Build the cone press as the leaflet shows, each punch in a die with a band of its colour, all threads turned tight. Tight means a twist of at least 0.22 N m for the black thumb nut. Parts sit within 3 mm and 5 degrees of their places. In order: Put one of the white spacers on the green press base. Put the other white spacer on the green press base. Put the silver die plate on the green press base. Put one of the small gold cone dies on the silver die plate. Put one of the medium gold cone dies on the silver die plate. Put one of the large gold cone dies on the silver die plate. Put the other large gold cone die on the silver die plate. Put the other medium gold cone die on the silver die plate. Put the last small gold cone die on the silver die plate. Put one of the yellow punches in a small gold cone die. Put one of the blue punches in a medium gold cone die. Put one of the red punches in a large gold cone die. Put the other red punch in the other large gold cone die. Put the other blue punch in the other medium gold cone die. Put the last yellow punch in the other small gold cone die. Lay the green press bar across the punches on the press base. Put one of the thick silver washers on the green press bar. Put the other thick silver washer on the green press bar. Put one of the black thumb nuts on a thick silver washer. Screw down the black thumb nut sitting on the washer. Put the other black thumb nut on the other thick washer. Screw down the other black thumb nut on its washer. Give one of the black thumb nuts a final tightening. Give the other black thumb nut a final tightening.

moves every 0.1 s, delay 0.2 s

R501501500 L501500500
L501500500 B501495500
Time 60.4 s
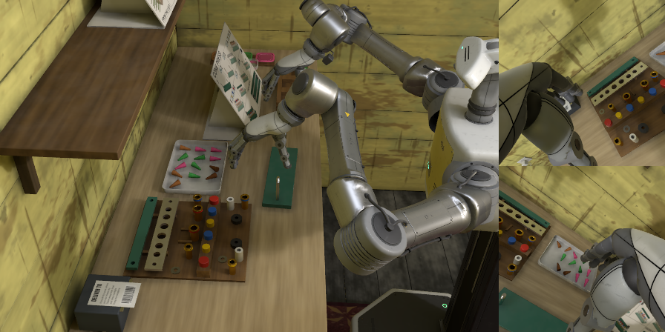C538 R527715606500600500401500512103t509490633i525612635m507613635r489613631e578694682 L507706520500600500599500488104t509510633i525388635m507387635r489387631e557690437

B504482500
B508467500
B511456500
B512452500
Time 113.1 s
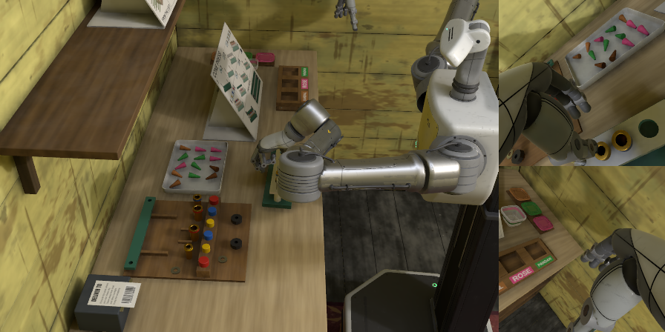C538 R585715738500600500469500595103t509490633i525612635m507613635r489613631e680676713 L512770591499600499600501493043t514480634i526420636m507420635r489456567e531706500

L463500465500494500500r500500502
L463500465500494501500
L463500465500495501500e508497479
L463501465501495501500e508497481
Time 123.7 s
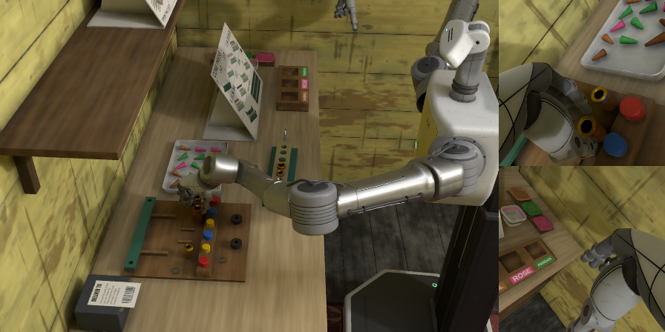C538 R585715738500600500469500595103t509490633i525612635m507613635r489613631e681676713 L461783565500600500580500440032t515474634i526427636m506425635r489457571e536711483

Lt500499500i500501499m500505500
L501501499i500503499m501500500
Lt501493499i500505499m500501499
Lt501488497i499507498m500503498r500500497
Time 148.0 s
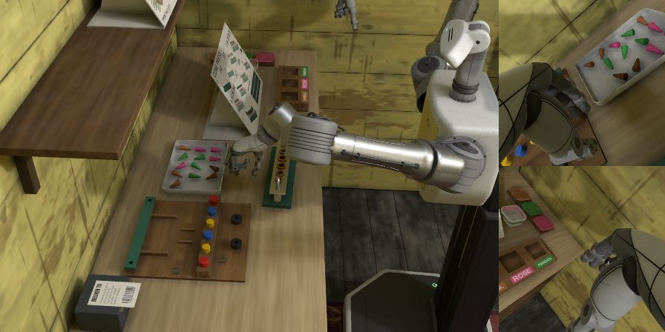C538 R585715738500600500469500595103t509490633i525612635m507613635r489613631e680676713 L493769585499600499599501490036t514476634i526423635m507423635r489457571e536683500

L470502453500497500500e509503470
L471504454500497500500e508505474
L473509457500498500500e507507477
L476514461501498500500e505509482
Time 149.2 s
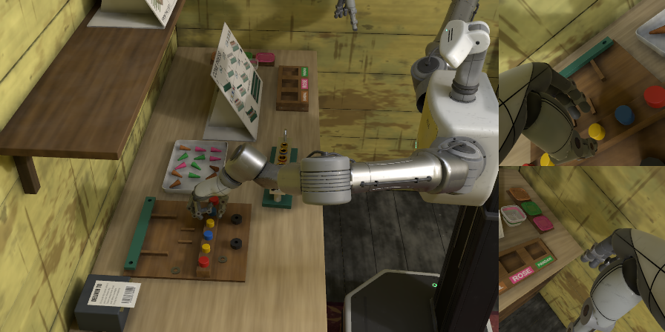C538 R585715738500600500469500595103t509490633i525612635m507613635r489613631e680676713 L471778552500600500600500496036t514476634i526423635m507423635r489457571e541690481

L501516500
L501515499t501496500i500504500m500505500
L501512499t501497500i500504500m500505500
L501507499t501497500m500505500
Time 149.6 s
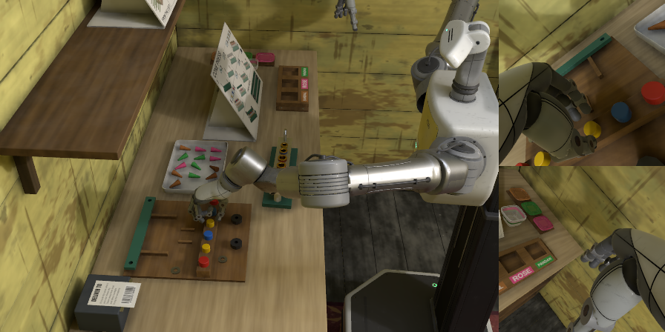C538 R585715738500600500469500595103t509490633i525612635m507613635r489613631e680676713 L471782552500600500600500496028t515471634i526427635m507428635r489457571e539694481

L501503500t501497500i500504500m500505500
Lt501497500i500504500m500505500
L501501499t501497500i500504500m500505500
Lt500501500i500504500m501500500
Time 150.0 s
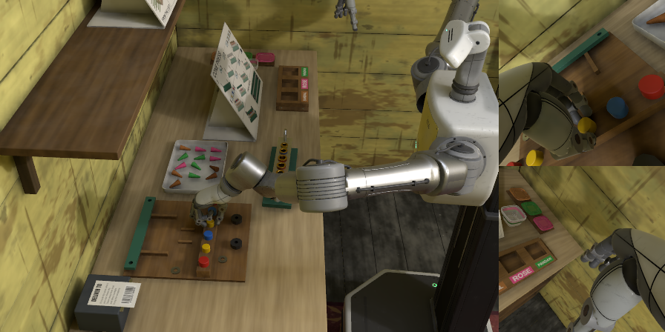C538 R585715738500600500469500595103t509490633i525612635m507613635r489613631e680676713 L471785552500600500600500496019t516468634i526432635m507434635r489457571e539696481

Li500504500
Li500504500m500499499
L501500499t500496499i499500500m499502499
L501498499t501491498i499501499m499505498r500500498
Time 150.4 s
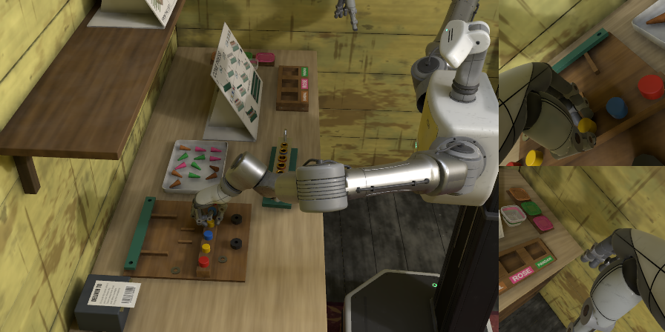C538 R585715738500600500469500595103t509490633i525612635m507613635r489613631e680676713 L471785552500600500600500496018t515469634i526436635m507434636r489457571e539696481

L501489499t501490498i499502499r500500497
L501478499t500493499m500504499r500500497e504482501
L504464501t500493499i499504499m500504499r500500497e507472502
L508456505t500491498i499505498m500505498r500500497
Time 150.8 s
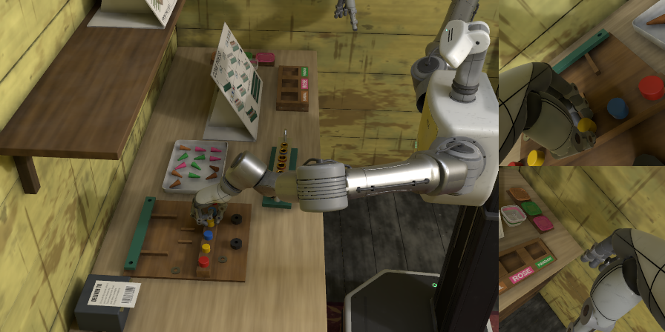C538 R585715738500600500469500595103t509490633i525612635m507613635r489613631e680676713 L471783552500600500600500496015t516467634i525435635m506436635r489456569e539695481

L520460515t500490497r500500497
L532470524t501489497i499505498m500506498r500500497
L540480531499501500500t501487496i499506498m500506498r500499497e502479514
L543487533t501487496m500507497r500499497e499482519
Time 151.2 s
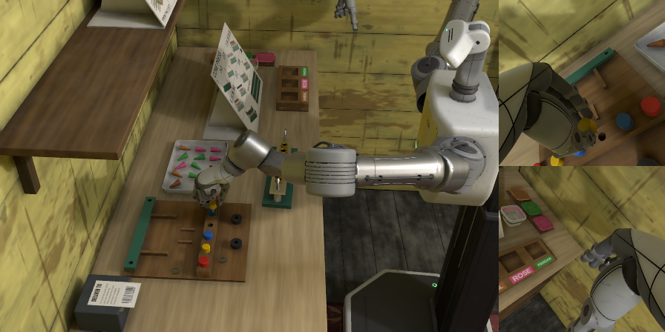C538 R585715738500600500469500595103t509490633i525612635m507613635r489613631e681676713 L475767555500600501600500496014t516466634i525436635m507436635r489456566e543683481

L545491534t500487496r500499497e497485521
L545493534t500488496r500499498e496487524
L545495534500501499500t500487496e496488527
L545495535t500487496r500498499e496488531
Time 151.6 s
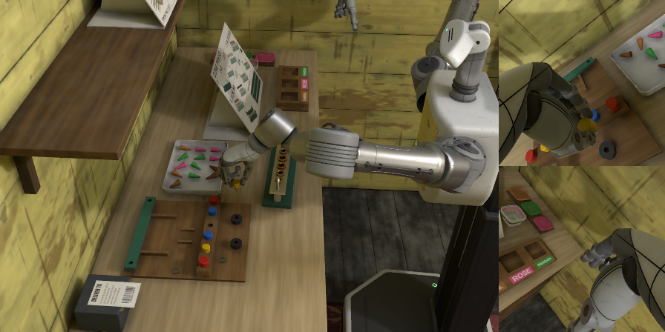C538 R585715738500600500469500595103t509490633i525612635m507613635r489613631e680676713 L492760569499600500600501495014t516466634i525436635m507436635r489455562e543676487

L545497535500501499500t500487496e496488534
L543501533t500487496e495491537
L536513527500501500500t500487496e493499535
L526523519t500487496e490510529
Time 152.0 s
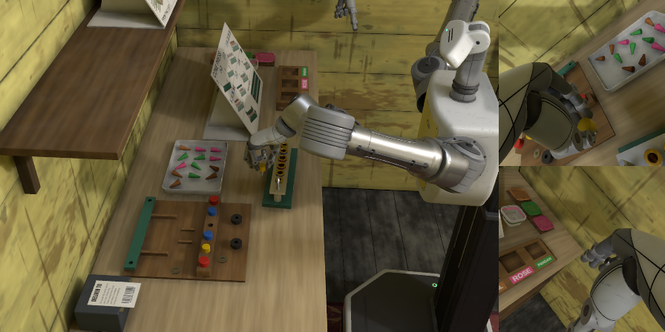C538 R585715738500600500469500595103t509490633i525612635m507613635r489613631e680676713 L511757584500600500600500494014t516466634i525436635m507436635r489453560e541672500

L514527510t500487496e490516518
L505523502t500488496e492515508
L501514499t500488496e496509502
L501505499t500488496e499502500
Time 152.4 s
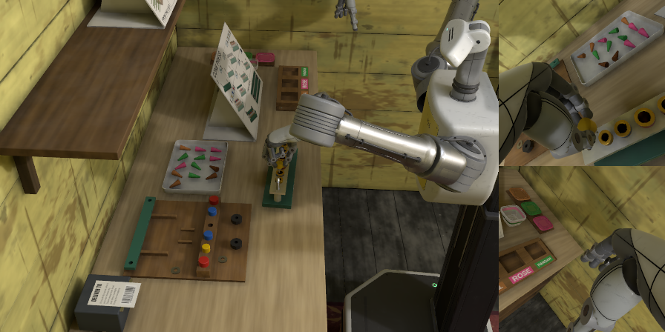C538 R585715738500600500469500595103t509490633i525612635m507613635r489613631e680676713 L522766594500600500600500493014t516466634i525436635m507436635r489453560e536677513

Lt500487496
Lt500487496
L501501499t500487496
L500504498499500501500t499488496
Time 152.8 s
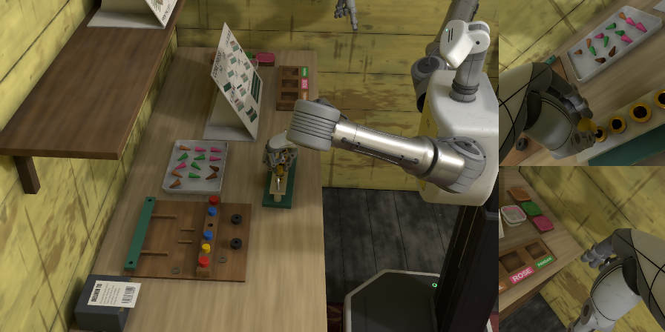C538 R585715738500600500469500595103t509490633i525612635m507613635r489613631e680676713 L522768594500600500600500493014t516466634i525436635m507436635r489453560e536678513

L500506498t499488496
L501508499499500501500t499488497
L501509499t499487497
L501509499t499487497
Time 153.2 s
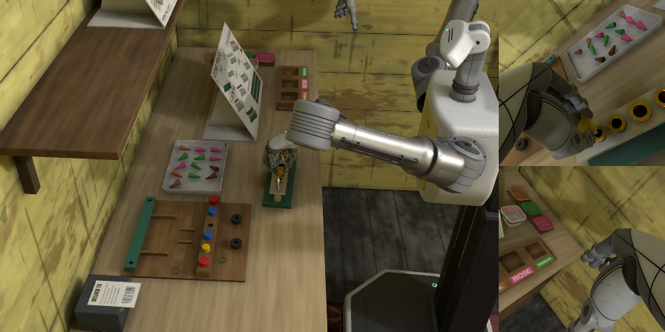C538 R585715738500600500469500595103t509490633i525612635m507613635r489613631e680676713 L522770593499600499600501493014t516466633i525436635m507436635r489453560e535679513

L501508499t499487496
L501508499t499487496
L501508499t499487496
Lt499488496
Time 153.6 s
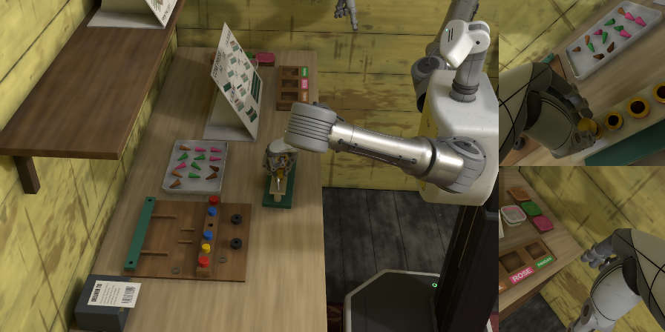C538 R585715738500600500469500595103t509490633i525612635m507613635r489613631e680676713 L522773593499600498600501493014t516466634i525436635m507436635r489453560e534681515

L500502499t499488496
Lt499488496
Lt499487497i500505499
Lt499491498i500504499m499505498
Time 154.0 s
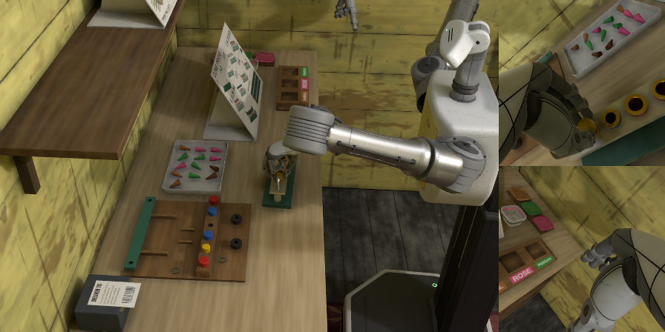C538 R585715738500600500469500595103t509490633i525612635m507613635r489613631e680676713 L522775593499600498600501493014t516466634i525436635m507436635r489453560e534683515

Lt500497499i500501499m500502499
L501501499t500500499i499500500m500499500
L501502499t500501500i499499500
L501500499i499499500m500499500
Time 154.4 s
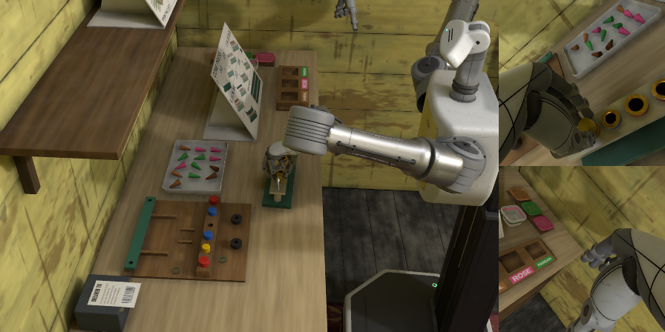C538 R585715738500600500469500595103t509490633i525612635m507613635r489613631e680676713 L522775593499600498600501493014t516467634i526436635m507436635r489453560e534683515

L501492499t500501500i500499500m500499500
L499482498t500502500i500496500m500497500e507482497
L490476492t499507500i500492500m500491500r500501503
L479475486t498510500i500489500m500488500r500501505
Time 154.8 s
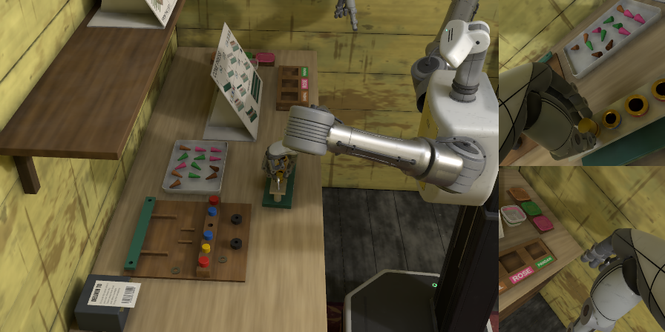C538 R585715738500600500469500595103t509490633i525612635m507613635r489613631e680676713 L522774593499600498600501493018t515469634i525434635m507434635r489453560e534682515

L466482479t499507500i500491500r500501506
L458491474500499500500r500501506e506497471
L455498472m500498500r500501505e505501473
L455499473501499500500r500502504e504504476
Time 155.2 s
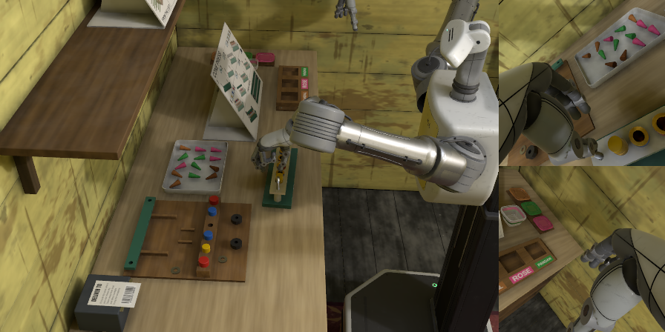C538 R585715738500600500469500595103t509490633i525612635m507613635r489613631e680676713 L511764587499600498600501493038t514477634i525423635m507423635r489454566e538676503

L455500473501499500500e503506479
L455502473r500501502e502507483
L456507473501499500500e500510487
L458512474e498514490
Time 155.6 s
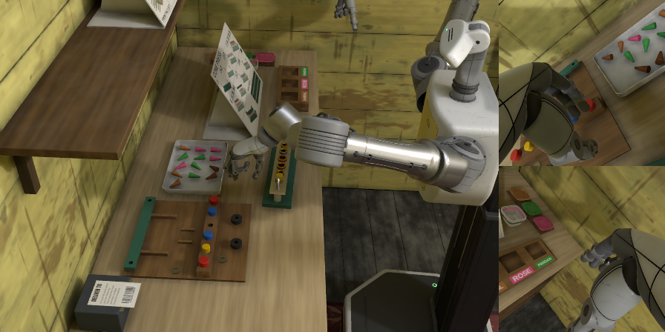C538 R585715738500600500469500595103t509490633i525612635m507613635r489613631e680676713 L494763577500600499600500494040t514478634i525422635m507421635r489456570e539677496

L464520477e496517493
L472528482501499501500e493521499
L485528490
L496522497
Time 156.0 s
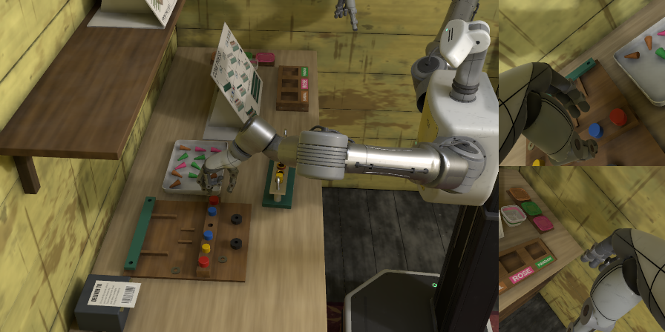C538 R585715738500600500469500595103t509490633i525612635m507613635r489613631e680676713 L475770566501600500600499495040t514478634i525422635m507421635r489457571e538685491

L501513500
hold
hold
hold
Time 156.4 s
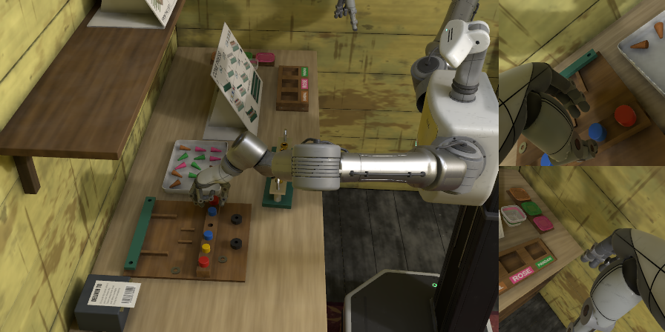C538 R585715738500600500469500595103t509490633i525612635m507613635r489613631e681676713 L472777564500600500600500496040t514478634i525422635m507421635r489457571e537690491

L501507499t500499500i500501500m500501500
L501514499t501496500i500504500m500505500
L501517499
L501515499500500500500t501496500i500504500m500505500
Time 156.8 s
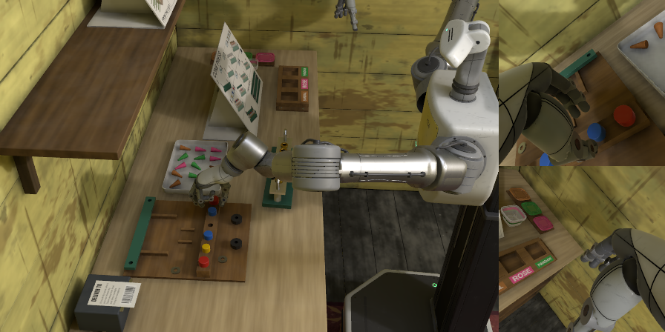C538 R585715738500600500469500595103t509490633i525612635m507613635r489613631e681676713 L472779564500600500600500496039t514477634i525422635m507422635r489457571e536692491

L501511499t501497500i500504500m500505500
L501507499t500497500i500504500m500505500
Lt500497500i500504500m500505500
L501501499t501497500i500504500m500505500
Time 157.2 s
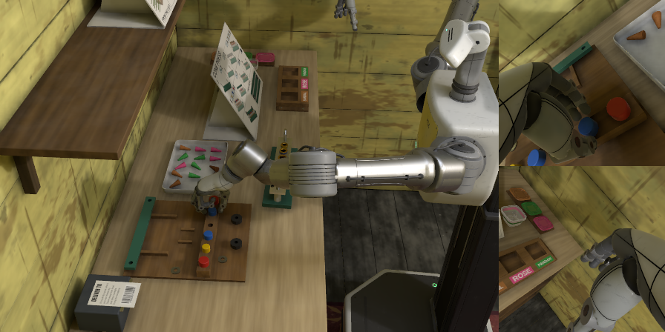C538 R585715738500600500469500595103t509490633i525612635m507613635r489613631e681676713 L472784564500600500600500496030t515473634i525427635m507428635r489457571e535695491

Lt501497500i500504500m500505500
Lt501496500i500504500m500505500
Lt500501500i500504500m499500500
Li500504500m500499500
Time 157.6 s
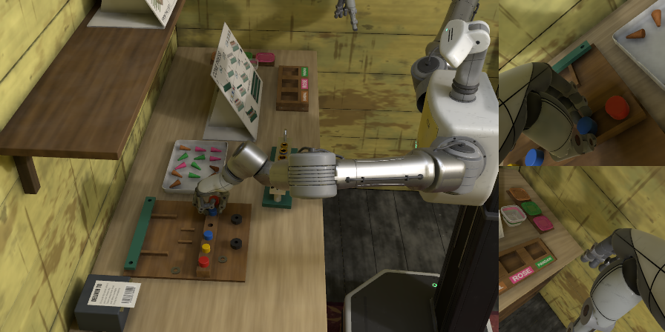C538 R585715738500600500469500595103t509490633i525612635m507613635r489613631e681676713 L472785564500600500600500496021t515470634i525432635m507433635r489457571e535695491

L501500499t500497500i500501500m500503499
L501498499t501491498i500503499m500506498r500500498
L501490499t501490498r500500497
L502479499t501490497i499504498r500500497e504482501
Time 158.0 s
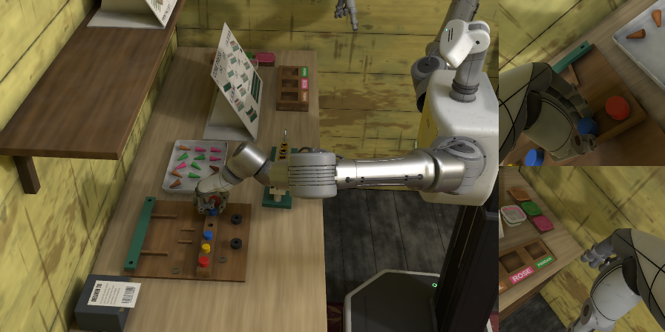C538 R585715738500600500469500595103t509490633i525612635m507613635r489613631e681676713 L472785564500600500600500496020t515471634i526434636m507434636r489457571e535695491

L504465501t501490498m500505498r500500497e507472502
L508457504t500491498r500500497e510467501
L520461513t500490498i499505499m500506498r500500497
L532470521t501489497r500500497
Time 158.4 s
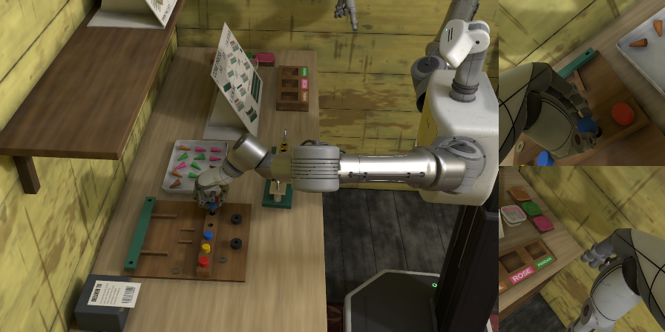C538 R585715738500600500469500595103t509490633i525612635m507613635r489613631e681676713 L473774565500600500600500496018t515469634i525434635m507435635r489457568e538685491

L540479527500501500500t501487496i499506498m499507497r500499497
L543486529t501486496r500499497
L545491531t501487497r500499497e500484522
L545493531499501499500t500487497m500507497e500484527
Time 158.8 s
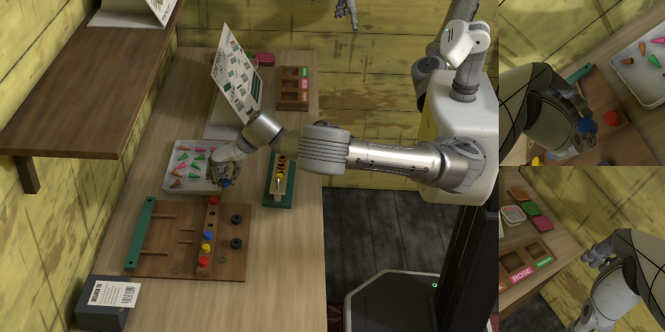C538 R585715738500600500469500595103t509490633i525612635m507613635r489613631e680676713 L486762574499600500600501495017t515468634i525434635m506435635r489456564e540678494

L545493531t500487496r500499498e500486528
L546495531500501499500t500487496e500488530
L545497531t500487496r500498499e500488532
L544501529t500487496e500491534
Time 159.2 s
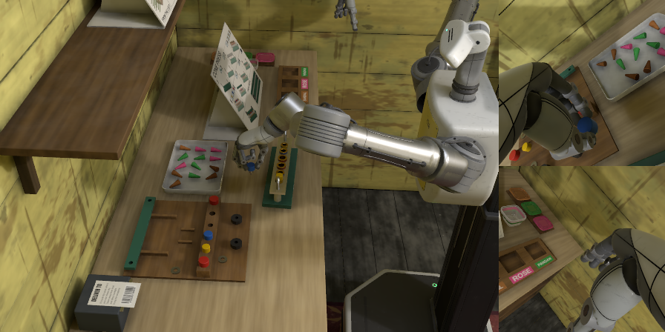C538 R585715738500600500469500595103t509490633i525612635m507613635r489613631e680676713 L503759586499600500600501494017t515468634i525434635m506436635r489455561e539673503

L536512524500501500500t500487496e496501532
L526523517t500487496e493511527
L513527508t500487497e492515518
L504524501t500487497
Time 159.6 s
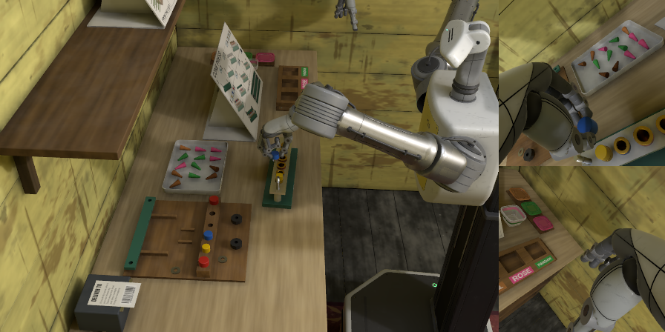C538 R585715738500600500469500595103t509490633i525612635m507613635r489613631e680676713 L520759599499600500600501494017t516468634i525434635m507436635r489453560e539671516

L501514499t500487497
Lt500487496
Lt500487496
Lt500487496
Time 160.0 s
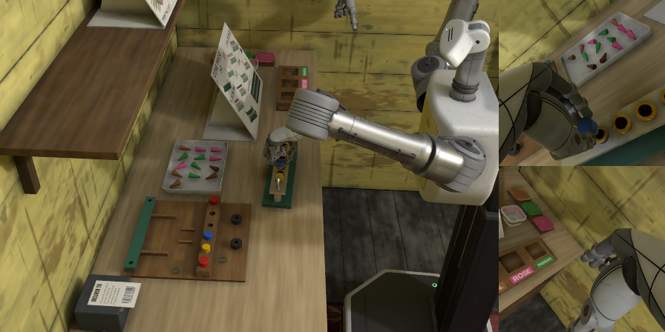C538 R585715738500600500469500595103t509490633i525612635m507613635r489613631e680676713 L523769601500600500600500493017t515468634i525435635m507436635r489453560e536677521

Lt499487496
L500504498499500499500t499487497
L499507498t499487497
L500508499499500499500t499487497
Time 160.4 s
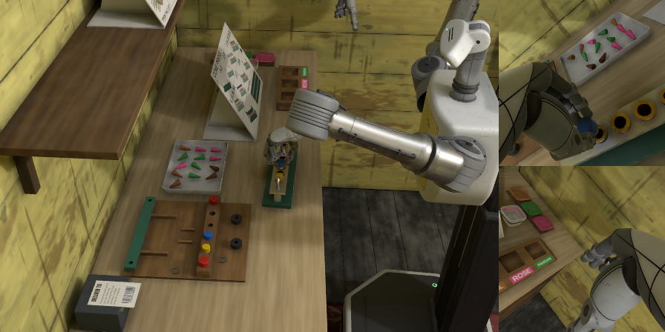C538 R585715738500600500469500595103t509490633i525612635m507613635r489613631e680676713 L523769602500600500600500493017t516468634i525434635m507436635r489453560e535677522

L500508499t499487496
L501508499t499487496
L501508499t499487496
L501508499t499487497
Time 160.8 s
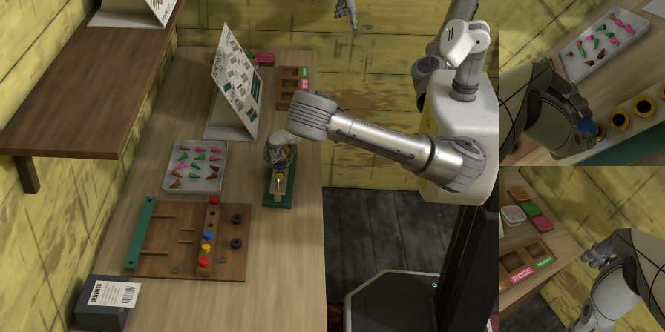C538 R585715738500600500469500595103t509490633i525612635m507613635r489613631e680676713 L523772601501600498600499493017t515468634i525435635m507436635r489453560e534679523

L500507499t499487497
L500505499t499487497
Lt499486496
Lt499486496
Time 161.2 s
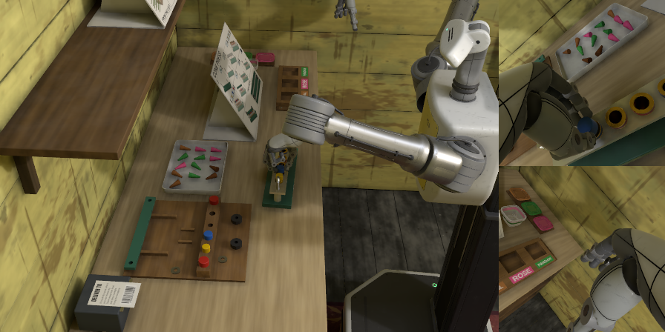C538 R585715738500600500469500595103t509490633i525612635m507613635r489613631e680676713 L523775601501600498600499493017t515468634i525435635m507436635r489453560e534682523

Lt499486496
Lt499490497i500504499m500505498
Lt500497499i500501499m500502499
L501501499t500501500i500499500m500499500
L501502499
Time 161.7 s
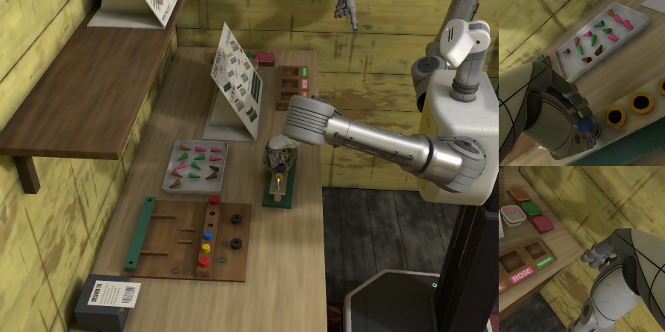C538 R585715738500600500469500595103t509490633i525612635m507613635r489613631e680676713 L523775601501600498600499493017t515468634i526434635m507435635r489453560e534682523

L501500499t500501500i500499500m500499500
L501491498i500499500m500499500
L498482497t500503500i500497500m500497500e507483495
L483481490t499506500i500493500m500492500r500501503e507484485
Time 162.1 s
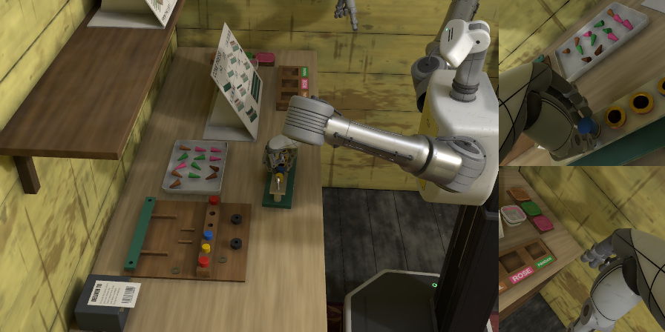C538 R585715738500600500469500595103t509490633i525612635m507613635r489613631e680676713 L523774601501600498600499493021t515470634i526433635m507434636r489453560e534681523

L467485483t499508500i500490501m500488500r500501505e505490476
L456492478501499500500t499507500i500490501m500489500r500501506e502498472
L453498475t499503500r500501506e500505473
L452502475501499501500i500497500r500501505e500507476
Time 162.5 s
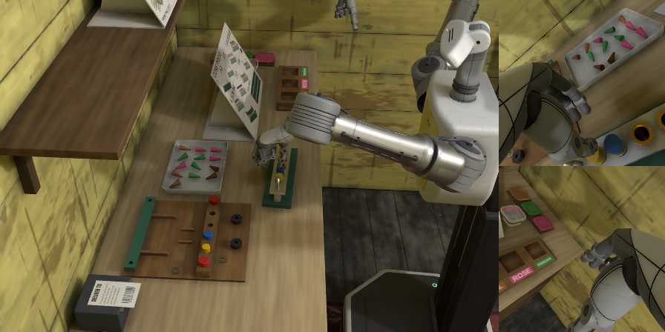C538 R585715738500600500469500595103t509490633i525612635m507613635r489613631e680676713 L511768596501600499600499494039t514478634i526423636m507422636r489454565e536677514

L452503475r500502504e500508480
L452505476r500501503e499509484
L453507476500499501500r500501502e498511487
L456512477e497513491
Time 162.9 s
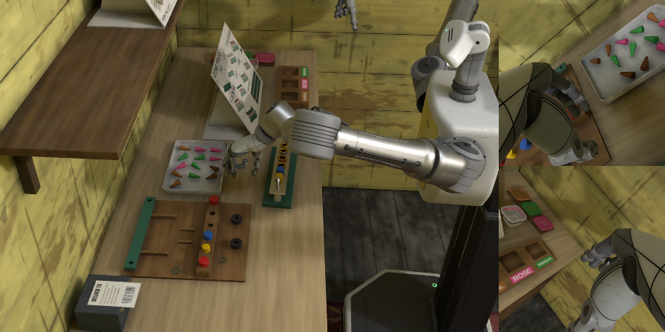C538 R585715738500600500469500595103t509490633i525612635m507613635r489613631e680676713 L490769585501600499600499494042t514479634i526420636m507420636r489456570e536680505

L461517479501499501500
L474519486
L487518493
L497511498
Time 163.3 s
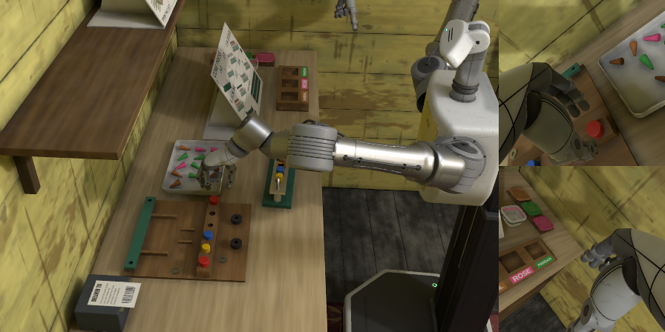C538 R585715738500600500469500595103t509490633i525612635m507613635r489613631e680676713 L475774577501600500600499496042t514479634i526420636m507420636r489457571e535685502

L501504499
hold
L501501499500499501500
hold
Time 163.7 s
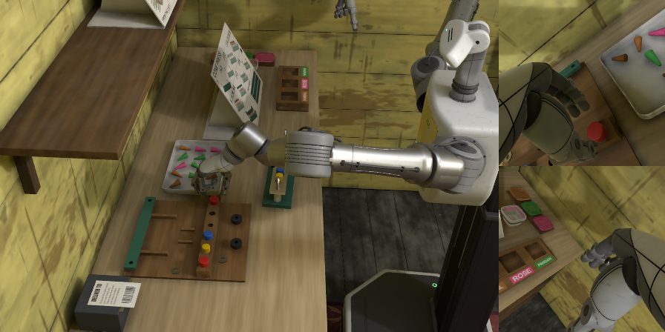C538 R585715738500600500469500595103t509490633i525612635m507613635r489613631e681676713 L473777577500600500600500496042t514479634i526420636m507420636r489457571e534689501

hold
L501507499t500498500i500503500m500502500
L501513500t501495500i500506500m500506500
L501516500t501495500i500506500
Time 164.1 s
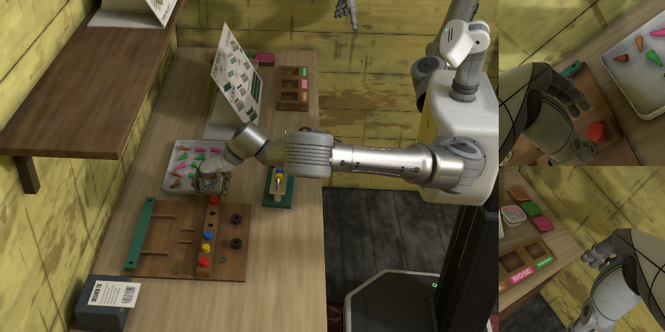C538 R585715738500600500469500595103t509490633i525612635m507613635r489613631e680676713 L473778577500600500600500496042t514479634i526420636m507420636r489457571e533690502

L501515499t501495500i500506500m500506500e498506503
L501511499t501496500i500506500m500506500
L501507499t501496500i500506500m500506500
Lt501496500i500506500m500506500
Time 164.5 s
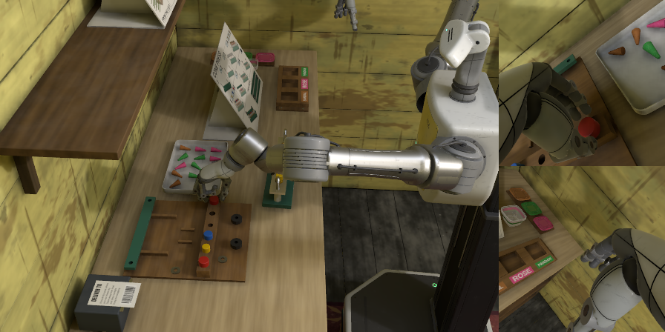C538 R585715738500600500469500595103t509490633i525612635m507613635r489613631e680676713 L473784577500600500600500496028t515472634i526428636m507428636r489457571e532694503

Lt501496500i500506500m500506500
L501501499t500498499i500502499m500501499
Lt501492498i499503498m500503498r500500498
Lt501486496i499505498m500505497r500500497
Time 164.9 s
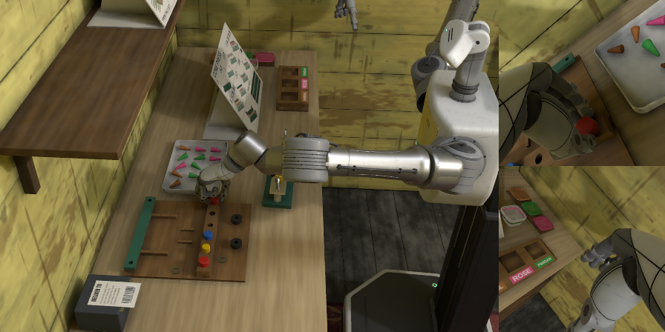C538 R585715738500600500469500595103t509490633i525612635m507613635r489613631e681676713 L473785577500600500600500496022t515471635i526433636m507432636r489457571e532694503

Lt501485496i499507498m500506497r500500497
L501500499t501486496m500507497r500500497
L501497499t501486497r500500497
L501489499t501486497r500500497
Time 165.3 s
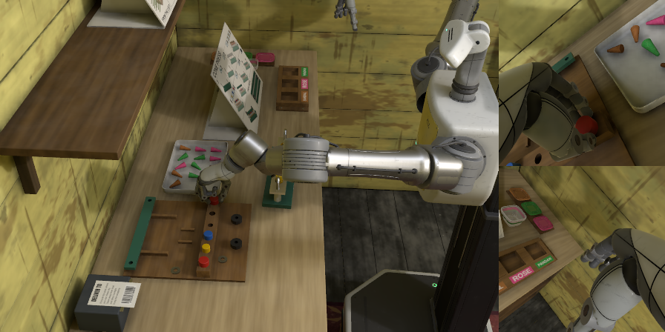C538 R585715738500600500469500595103t509490633i525612635m507613635r489613631e680676713 L473785577500600500600500496020t515469634i526433635m507432635r489457568e532694503

L501479499t501486497r500500497
L503466500t501486496r500499497
L507457503t501486496r500499497e509469500
L520461511500501500500t501486496r500499497e510467504
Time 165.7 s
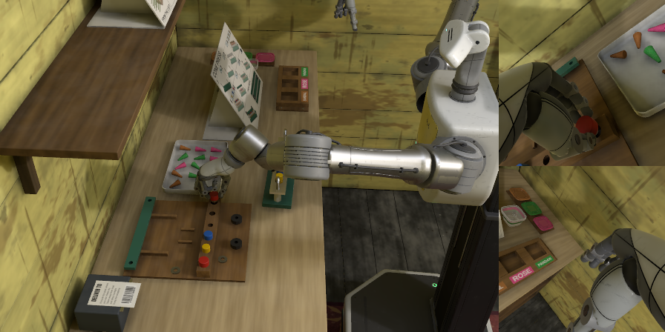C538 R585715738500600500469500595103t509490633i525612635m507613635r489613631e681676713 L473779577500600500600500496020t515469634i526433635m507432635r490456565e533692502

L533470520t501486496
L541480526t501486496r500499498
L544486528500501499500t501486496
L546490528t501486496i498508498r499498499e503485521
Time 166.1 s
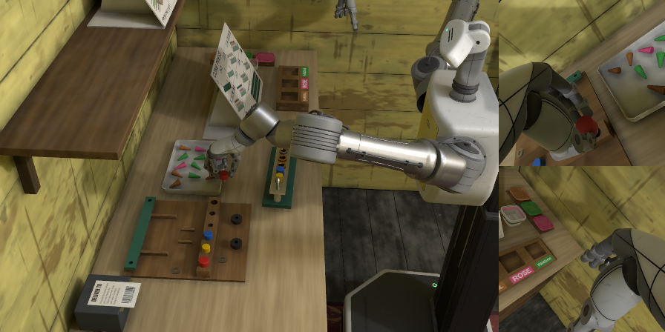C538 R585715738500600500469500595103t509490633i525612635m507613635r489613631e681676713 L482763583499600500600501496020t515469634i526433635m507432635r489455561e536680503

L546492528t501486496e504484525
L546494528500501500500t501486496m499506498e504485528
L546495528t501486496
L546496528t501486496
